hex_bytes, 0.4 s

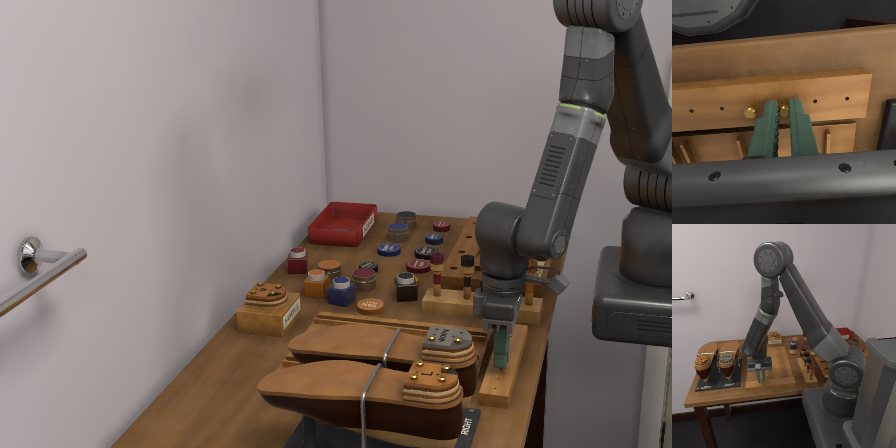R 241 738 1336, 0 100 0, -30 0 -95, 9. Base. Camera 783, -1 35 94, 100 4 0

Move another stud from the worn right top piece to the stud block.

80080080F800800800C74800800800
